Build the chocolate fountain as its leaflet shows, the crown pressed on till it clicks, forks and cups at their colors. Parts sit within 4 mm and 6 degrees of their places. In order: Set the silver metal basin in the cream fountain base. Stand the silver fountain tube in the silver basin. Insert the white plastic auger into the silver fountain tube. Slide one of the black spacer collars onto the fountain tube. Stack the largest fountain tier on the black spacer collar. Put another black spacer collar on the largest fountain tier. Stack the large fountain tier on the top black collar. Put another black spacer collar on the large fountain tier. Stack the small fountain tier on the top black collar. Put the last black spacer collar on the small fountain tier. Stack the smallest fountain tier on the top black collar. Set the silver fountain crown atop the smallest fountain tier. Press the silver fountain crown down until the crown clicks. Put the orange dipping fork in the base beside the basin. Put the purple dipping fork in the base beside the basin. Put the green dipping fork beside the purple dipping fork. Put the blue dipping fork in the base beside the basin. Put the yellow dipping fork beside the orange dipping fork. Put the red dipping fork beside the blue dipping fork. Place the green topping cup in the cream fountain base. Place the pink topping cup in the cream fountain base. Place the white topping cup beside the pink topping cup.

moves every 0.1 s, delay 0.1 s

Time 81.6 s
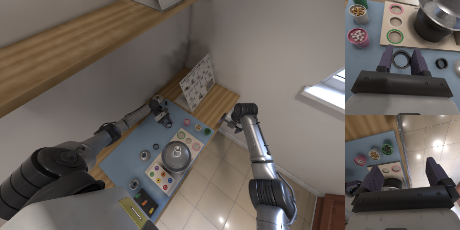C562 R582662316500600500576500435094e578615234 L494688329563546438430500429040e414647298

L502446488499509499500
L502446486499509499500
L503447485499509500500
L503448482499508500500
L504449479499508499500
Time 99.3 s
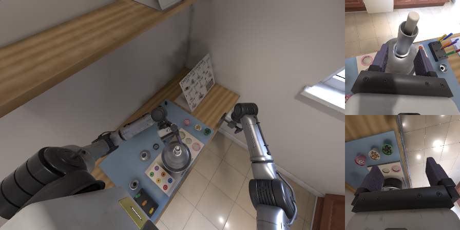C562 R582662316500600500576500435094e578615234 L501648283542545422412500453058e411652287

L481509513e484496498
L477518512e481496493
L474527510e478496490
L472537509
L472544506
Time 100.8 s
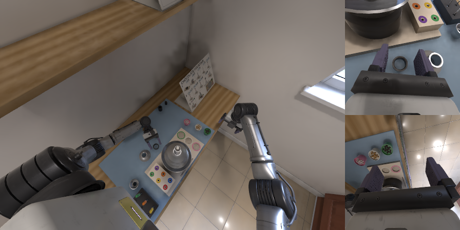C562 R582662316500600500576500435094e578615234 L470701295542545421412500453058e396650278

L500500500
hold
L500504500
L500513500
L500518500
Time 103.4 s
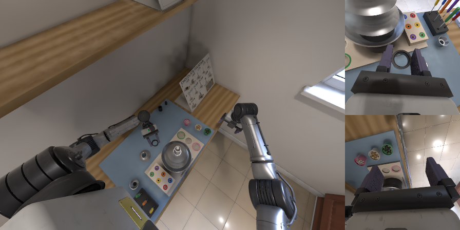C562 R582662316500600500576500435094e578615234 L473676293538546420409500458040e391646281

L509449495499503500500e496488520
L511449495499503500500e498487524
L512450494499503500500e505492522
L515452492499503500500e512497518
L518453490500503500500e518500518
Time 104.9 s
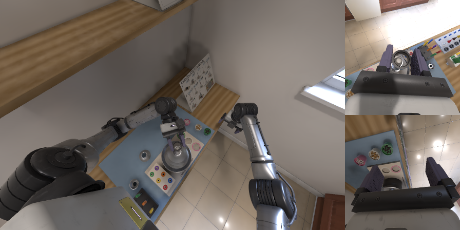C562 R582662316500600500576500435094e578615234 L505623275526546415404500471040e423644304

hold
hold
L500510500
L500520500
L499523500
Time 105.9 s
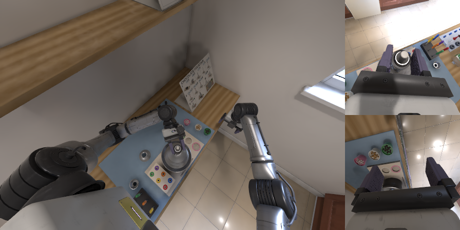C562 R582662316500600500576500435094e578615234 L505639275526545415404500470040e419648298

L500526500
L500519500
L500510501
hold
L500500500
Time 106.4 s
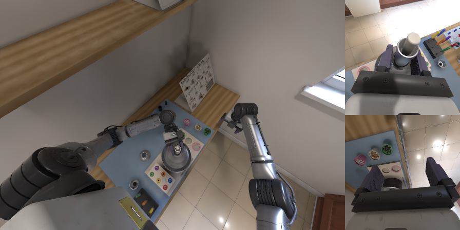C562 R582662316500600500576500435094e578615234 L505649275526545415404500471040e417649294

hold
L500500500500500500518
hold
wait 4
L500499501
L497496509
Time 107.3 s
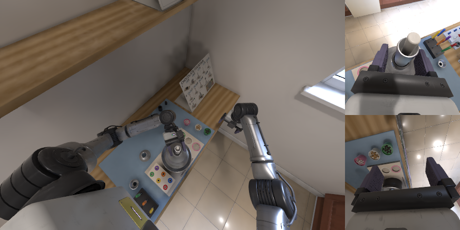C562 R582662316500600500576500435094e578615234 L505649275526545415404500470058e417649294

L494492518
L492490522
L492490521e497494509
L489493517
L483497514
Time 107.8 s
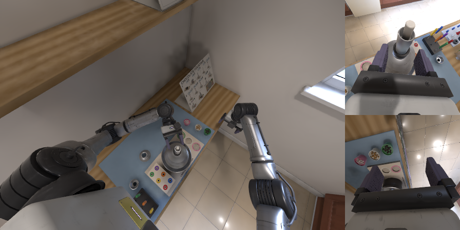C562 R582662316500600500576500435094e578615234 L502645283526545415404500470058e415646298

L475500512
L469501511
L471501509
L477501507
L488501504
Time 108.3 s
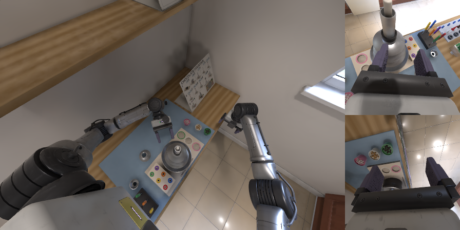C562 R582662316500600500576500435094e578615234 L489645290527545415405500470058e403642300

hold
L500500500
L500500500
B499500500
B495499498
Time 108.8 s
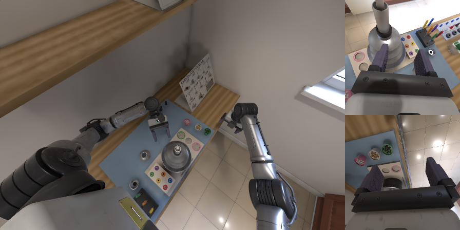C562 R582662316500600500576500435094e578615234 L486645291526545415404500470058e400640300

B487499495
B477500492
B467500489
B458499486
B451497483
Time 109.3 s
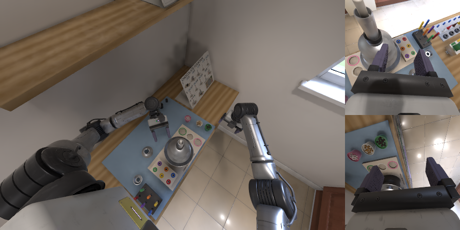C562 R580660315500600500577500436094e578613236 L485644290527546415405500470058e399639299

B445496481
B440496479
B435495478
B432494477
B431492476
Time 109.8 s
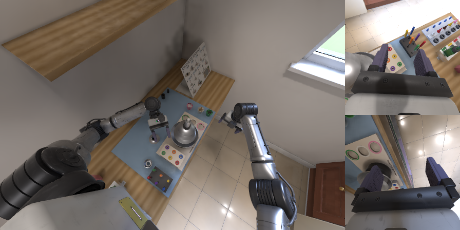C562 R581658317500600500576500435094e579611239 L485641293526545415404500471058e401636304

B431491475
B432490476
B435489477
B440488479
B446489481
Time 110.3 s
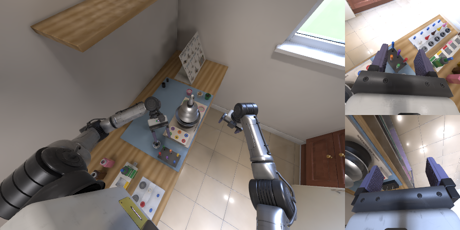C562 R583661312500600500576500435094e580614234 L487644288526545415404500471058e402639300

B452490483
B459490485
B467491488
B476494491
B485496494
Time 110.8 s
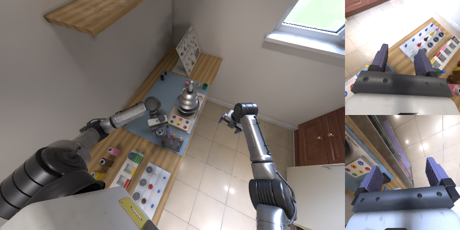C563 R581663313500600500577500436094e577616234 L485646288527545415405500469058e399641297

hold
hold
hold
hold
hold
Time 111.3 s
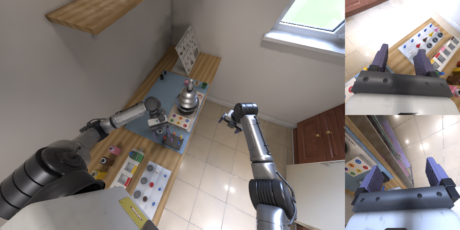C562 R582661318500600500577500437094e579614236 L486645292528545415405500469058e400640299

hold
hold
L499504511500496500500
L498510522500491500500
L496518531500486500500
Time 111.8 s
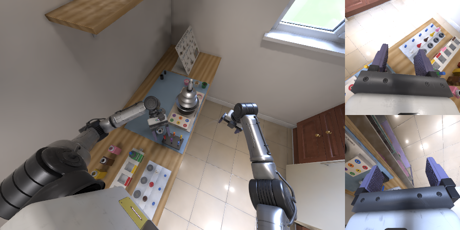C562 R582661318500600500577500437094e579614236 L486646295531545416406500465058e400640299

L496524536500483500500
L496528538500482500500
L496529538500482500500
L496529538500481500500
L497530538501481500500
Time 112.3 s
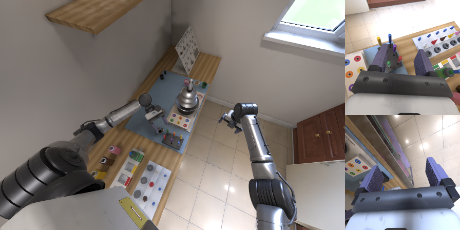C562 R582661318500600500577500437094e579614236 L484659314555545430422500438058e395639296

L496530538501482501500
L496530538500482501500
L496530538500481500500
L496530538501481500500
L496529539501482500500
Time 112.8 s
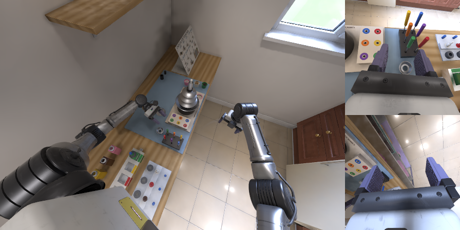C562 R582661318500600500577500437094e579614236 L481676335576545453447500415058e396642293

L496528540501482500500
L496528541500481500500
L495527541500481500500
L495526541500482501500
L495523540501483501500
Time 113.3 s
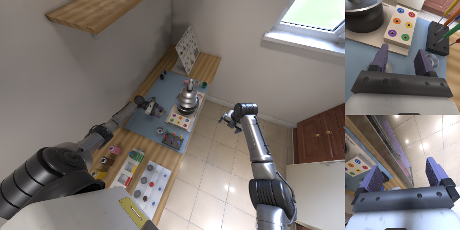C562 R582661318500600500577500437094e579614236 L478691357587545480478500402058e405645294

L496517535501485500500
L497511526500489500500
L499505514500494500500
hold
hold
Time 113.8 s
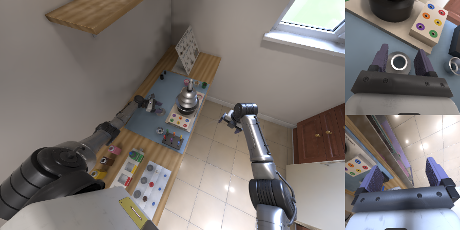C562 R582661318500600500577500437094e579614236 L476697370589545498498500400058e413645299

L500500500
hold
L500501501
L500507501
L501513501
L501516500
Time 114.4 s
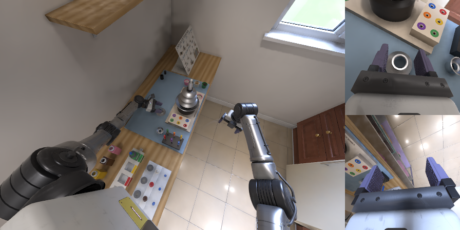C562 R582661318500600500577500437094e579614236 L476698370589545498498500400058e414645299

L501514500
L500509500
hold
hold
hold
